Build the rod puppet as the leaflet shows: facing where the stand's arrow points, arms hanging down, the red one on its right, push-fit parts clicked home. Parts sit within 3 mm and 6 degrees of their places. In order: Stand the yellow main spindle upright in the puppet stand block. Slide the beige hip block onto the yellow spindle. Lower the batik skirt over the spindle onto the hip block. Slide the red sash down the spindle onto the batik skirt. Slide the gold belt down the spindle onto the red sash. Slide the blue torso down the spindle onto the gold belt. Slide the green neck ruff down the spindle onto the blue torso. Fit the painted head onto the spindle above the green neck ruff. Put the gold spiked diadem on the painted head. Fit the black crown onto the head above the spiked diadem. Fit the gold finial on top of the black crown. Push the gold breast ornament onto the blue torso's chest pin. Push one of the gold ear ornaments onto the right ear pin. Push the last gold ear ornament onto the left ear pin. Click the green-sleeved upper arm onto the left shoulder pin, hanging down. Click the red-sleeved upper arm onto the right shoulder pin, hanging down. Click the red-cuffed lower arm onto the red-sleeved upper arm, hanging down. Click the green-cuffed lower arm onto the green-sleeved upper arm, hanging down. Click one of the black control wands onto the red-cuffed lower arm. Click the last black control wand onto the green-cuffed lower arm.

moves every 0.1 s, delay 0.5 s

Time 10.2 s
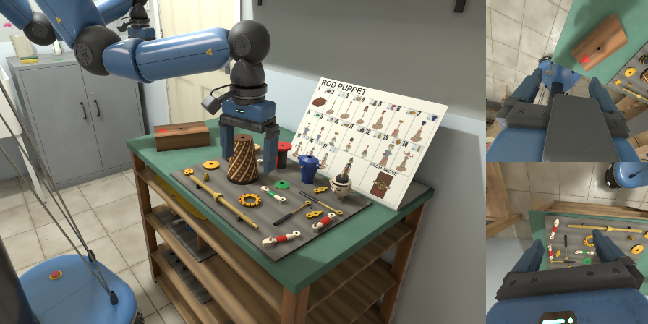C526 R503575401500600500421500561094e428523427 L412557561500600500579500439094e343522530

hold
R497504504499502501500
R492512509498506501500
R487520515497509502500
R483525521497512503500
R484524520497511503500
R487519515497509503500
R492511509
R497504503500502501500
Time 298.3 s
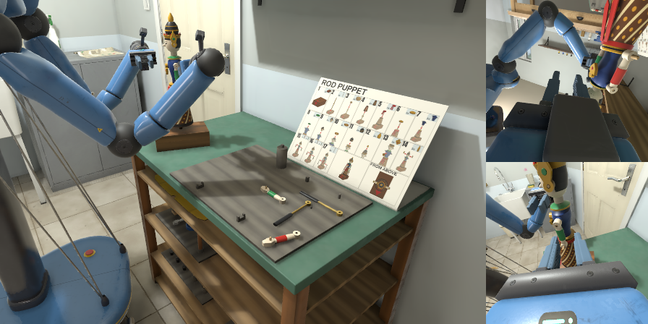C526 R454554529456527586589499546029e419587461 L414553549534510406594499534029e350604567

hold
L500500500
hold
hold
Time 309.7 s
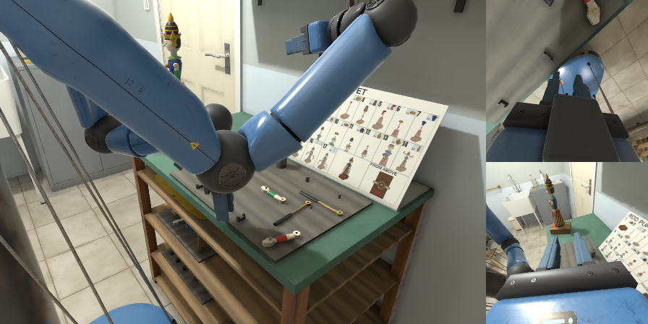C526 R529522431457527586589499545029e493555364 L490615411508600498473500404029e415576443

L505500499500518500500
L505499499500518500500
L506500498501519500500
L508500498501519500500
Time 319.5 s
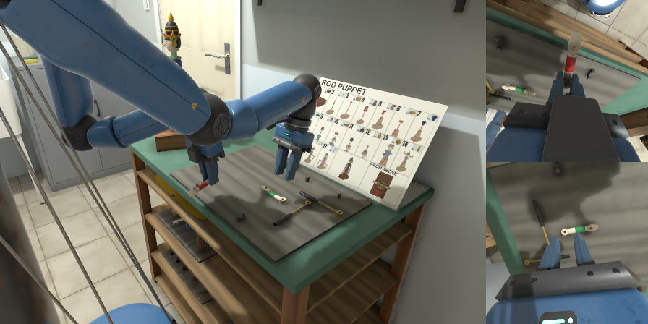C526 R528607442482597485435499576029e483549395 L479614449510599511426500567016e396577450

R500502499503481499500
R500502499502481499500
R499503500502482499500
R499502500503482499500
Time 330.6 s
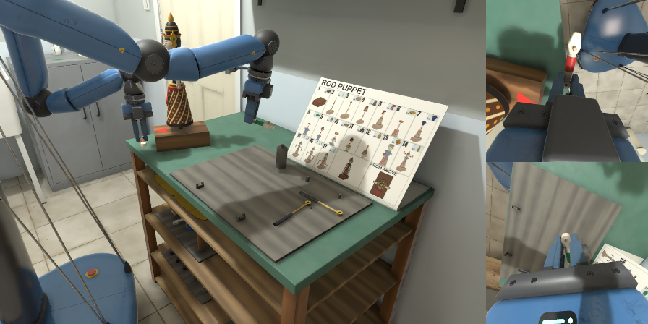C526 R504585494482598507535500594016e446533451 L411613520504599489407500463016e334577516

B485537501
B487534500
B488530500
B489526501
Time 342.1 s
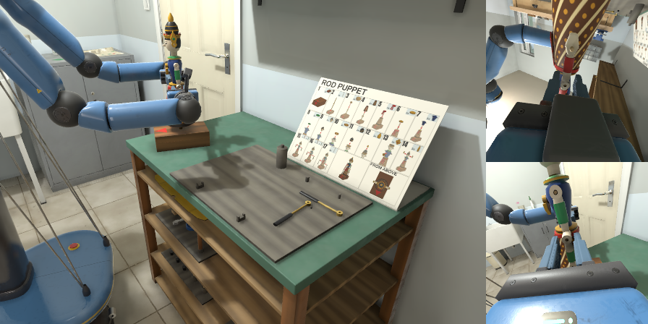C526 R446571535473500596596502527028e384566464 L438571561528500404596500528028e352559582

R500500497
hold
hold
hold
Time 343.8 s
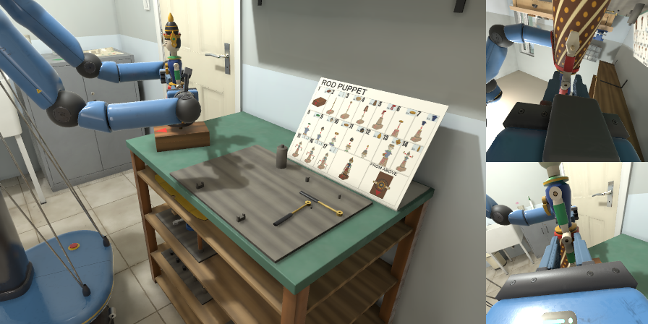C526 R446571535473500596596502527028e383566464 L438571561528500404596500528028e351560582

L500500499501500499500
L500500499501500498500
L500500500501500497500
hold
L501500500500500499500
hold
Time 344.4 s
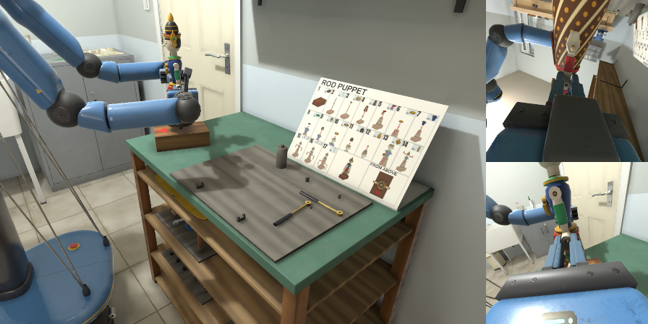C526 R446571535473500596596502527016e383566464 L438571561528500404596500528016e351559582

hold
R499499501500500500512 L500500499501499500512
hold
L500500500500500500500
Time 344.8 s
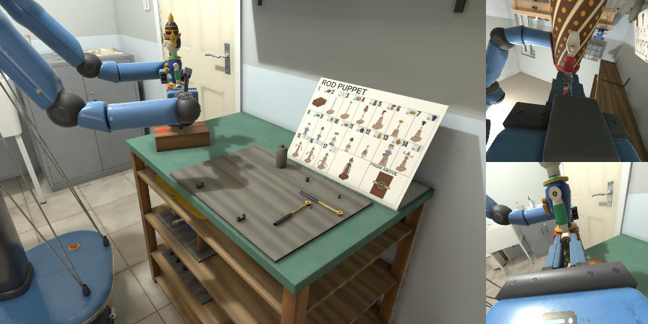C526 R446571535473500596596502527016e383566464 L438571561527500404596496527016e351559582

hold
R500500500
hold
R500499498 L499500501
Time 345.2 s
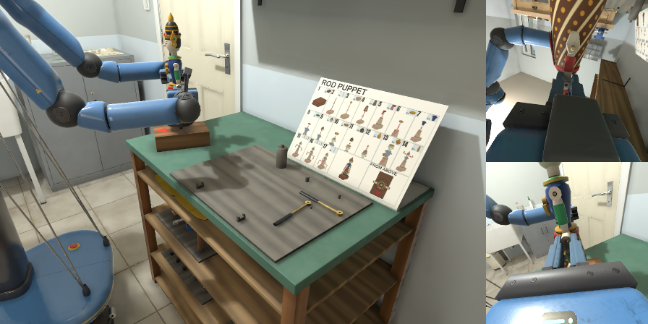C526 R446571535474500596596502526016e383566464 L438571561528500404596496528016e351559582

R502499492 L497500507
R504500486 L496499513
R503500490 L497499510
hold
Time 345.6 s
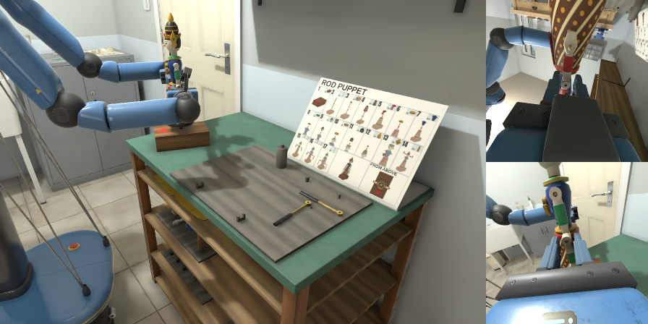C526 R446571535474500596596502526028e383566464 L438571561527500404596496527028e352559582

hold
hold
R498500507499499500500 L502500493499500502500
R496500513499499501472 L504500486499500504472
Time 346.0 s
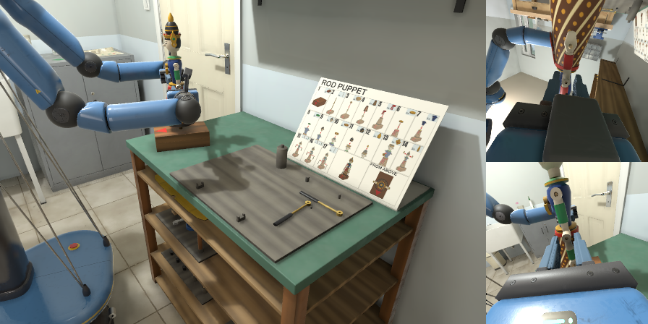C526 R447571531474500596596501526028e384566463 L437571564528500404596496528028e351559583

R497499510 L503500489
hold
hold
R499500500
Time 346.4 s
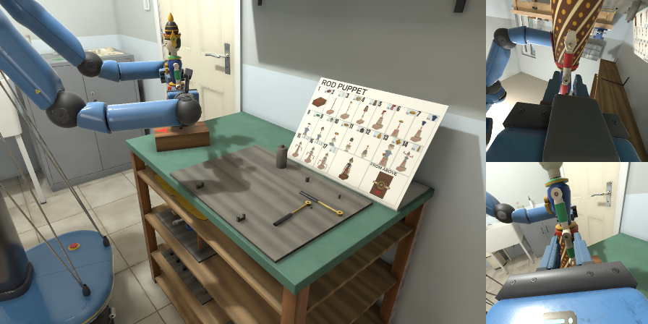C526 R447571531473500596596502527028e384566462 L437571565528500404596496528028e352559584

hold
hold
R500500500 L500499500500500499500
R500500500500500501500 L500499500500500498500
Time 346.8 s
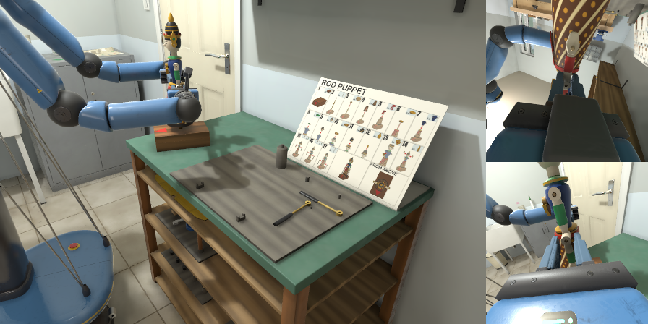C526 R446571535473500596596503527023e384566464 L438571561527500404596500527017e352559582

R500500500499500502500 L500500500501500497500
R499500500499500502500 L500500500501500497500
R499500500499500502500
R500500500500500502500
hold
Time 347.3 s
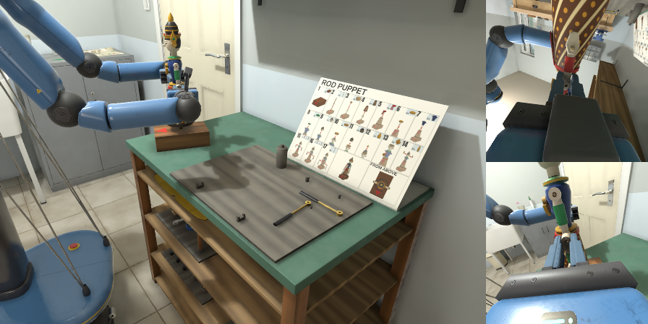C526 R446571535473500596596503527016e384566464 L438571561527500404596499527016e352559582

hold
R500500500499500500512 L500500500500500500512
hold
hold
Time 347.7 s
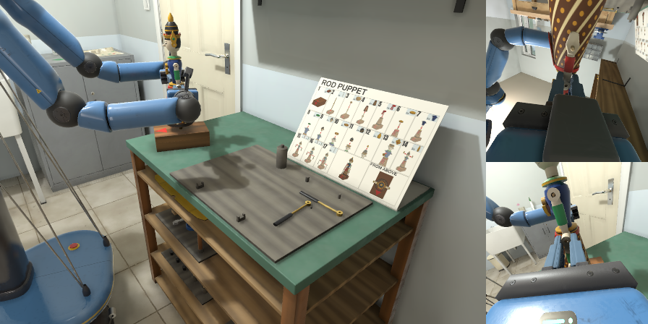C526 R446571535473500596596506527016e383566464 L438571561527500404596495527016e352559582

hold
hold
hold
R500499496 L498499504
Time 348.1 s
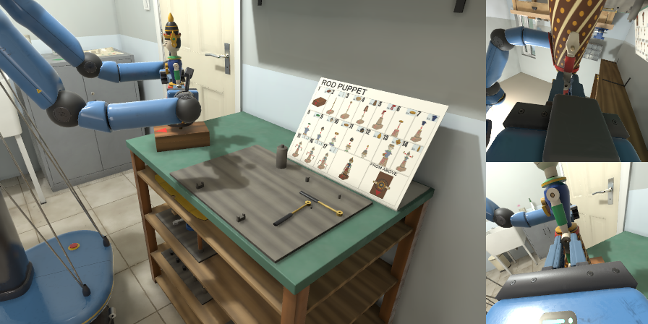C526 R446571535473500596596507527016e384566464 L438571561527500404596495527016e352559582

R503499488 L496499511
R504500487 L496500512
L498500506
R500500499
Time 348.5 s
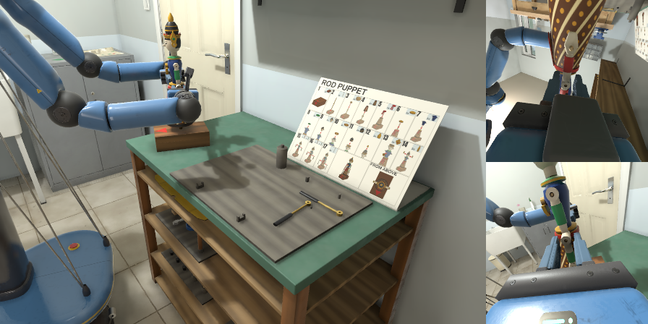C526 R446571535473500596596507527028e384566464 L439571561527500404596495527028e352559582

hold
hold
R499499500500500500479 L500499500500500500479
hold
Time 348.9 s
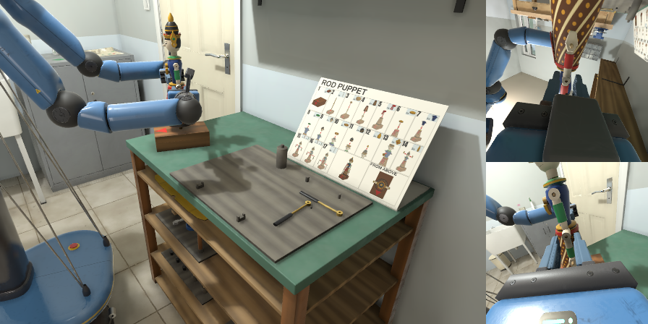C526 R447571531473500596596507527028e384566463 L437571565528500404596496527028e352559583

R500500500
hold
hold
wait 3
L500500499
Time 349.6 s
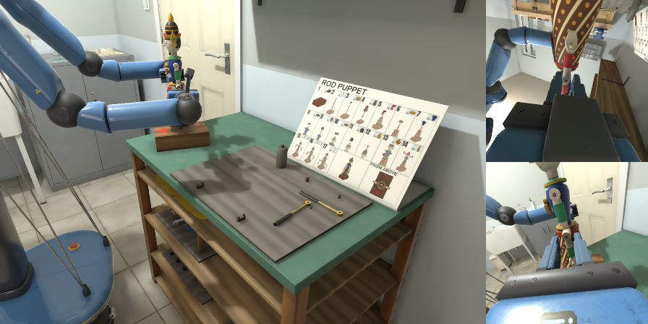C526 R447571531473500596596507527028e384566462 L437571565527500404596496527014e352558584

R499500502501500498500 L500500498500500502500
R499500504502500497500 L500500496499500503500
R499499504501500497500 L500499495499500503500
R498499504501500498500 L501499495
R497500506 L502500494
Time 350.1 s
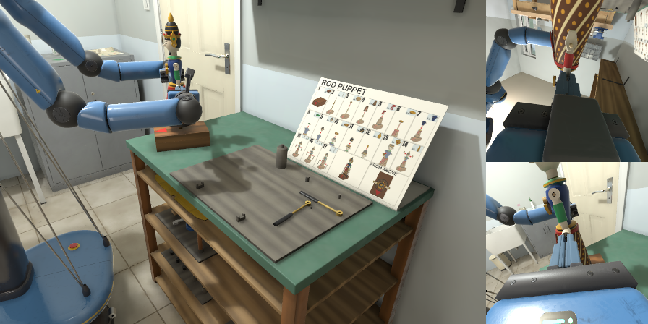C526 R447571531473500596596507527005e384566462 L437571565527500404596496527005e352558584

R497500508 L502500492
R496500509 L502500491
R496500510 L502500490
R496500511 L503500489
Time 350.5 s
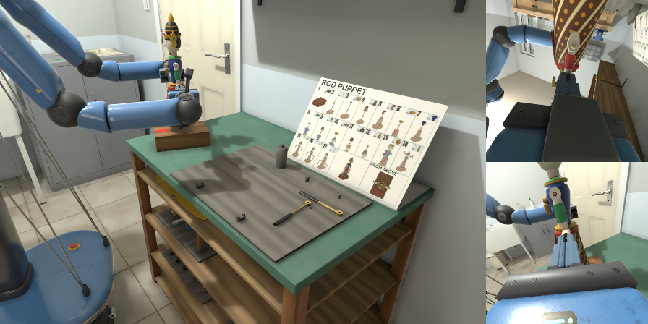C526 R447571532473500596596503527005e384566463 L438571564528500404596499528005e351559583

L503501488
R495500511
R496500508 L502500491
R497500504 L501500495
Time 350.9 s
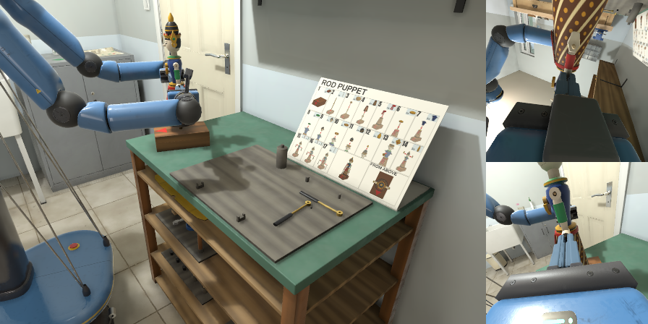C526 R447571532474499596596502527005e384566463 L438571563528500404596499528005e351559583

R498500500 L500501499
R499500497 L499501502
R500500496499499500523 L499500503500500500523
L499499503
hold
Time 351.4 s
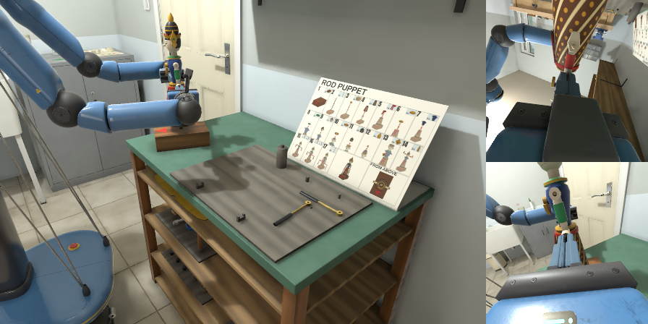C526 R447571532474498596596502527005e384566463 L438571563528500404596499528005e351559583

hold
R500499500
hold
hold
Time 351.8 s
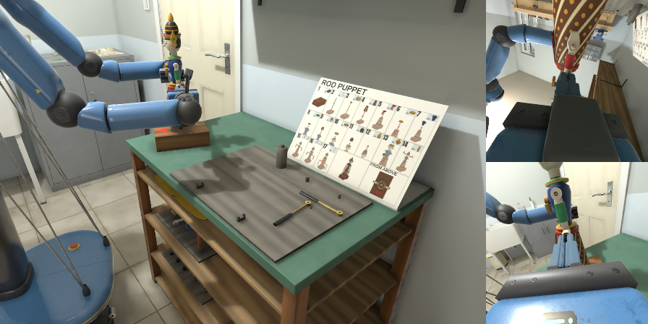C526 R447571531473499596596503527005e384566463 L437571564527500404596499527005e352559583

hold
R499500503 L501500496
R497500510 L503500489
R496500511500500500472 L503500488500500500472
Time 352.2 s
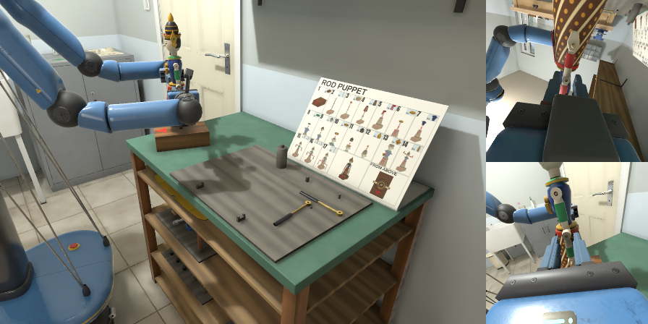C526 R447571531472500596596503528028e384566463 L437571565527500404596499527028e352559583

R498499506
hold
R500500500
hold
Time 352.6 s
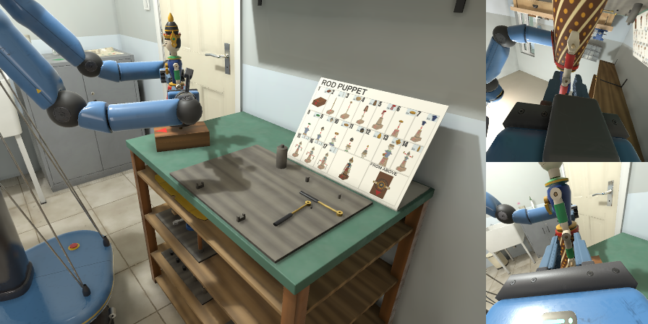C526 R447571532472500596596503528028e384566463 L438571563527500404596499527028e352559583

hold
hold
hold
hold
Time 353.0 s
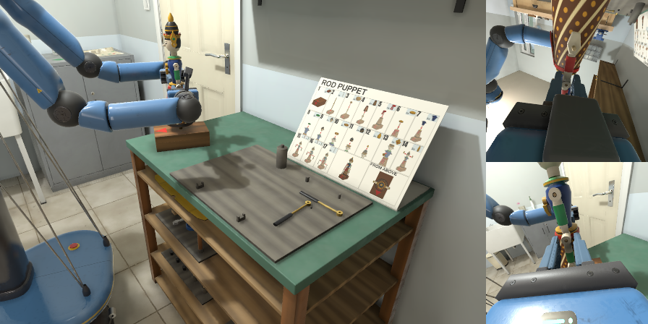C526 R446571535472500596596503528021e384566464 L438571561527500404596499527017e352559582

hold
hold
hold
L500500501
hold
hold
R500500498 L499500502
R501500497 L499500504
R501500497
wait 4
R500500498500500500513 L500500502500500500513
R500500500 L500500501
hold
L500500500
hold
hold
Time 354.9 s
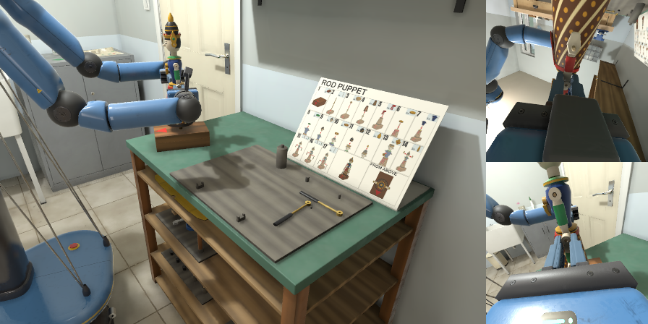C526 R446571535473500596596503527016e384566464 L438571561527500404596499527016e352559582

hold
hold
hold
R503500489 L495501511
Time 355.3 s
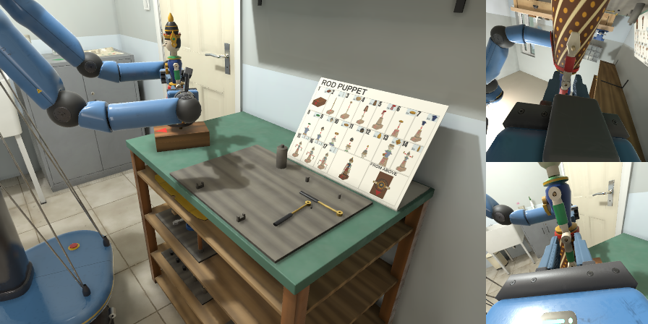C526 R446571535473500596596503527029e384566464 L438571561527500404596499527029e352559582

R505502479499501499500 L488503520501500501500
R505506480494504498500 L476512513506499502500
R502511487488507497500 L466520500511499503500
R500513492486509497500 L467518489514497504500
R500513493485509497500 L474513482515495505500
R501514493485509497500 L478514476516494506500
